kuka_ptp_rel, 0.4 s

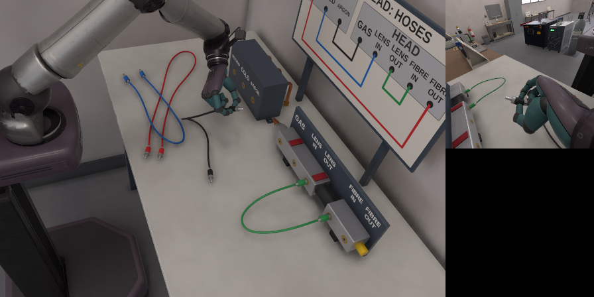R joints 3 52 28 83 117 -97 27, 559 -58 172, 39 -60 -70, -84 -54 0, 3, tips 16 34 106, 19 58 108, 7 45 62, -10 43 55, -22 42 51. Torso joints 745. Base. Camera 190 -749 874, 31 60 -74, 93 -36 9

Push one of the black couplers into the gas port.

PTP_REL {A1 4.20, A2 -3.24, A3 0.44, A4 8.39, A5 -9.42, A6 12.17, A7 -7.47}
GRIP(0.0)
SET_thumb({thumb_x -0.4, thumb_y -4.2, thumb_z 2.2})
SET_index({index_x -0.7, index_y 3.4, index_z 2.3})
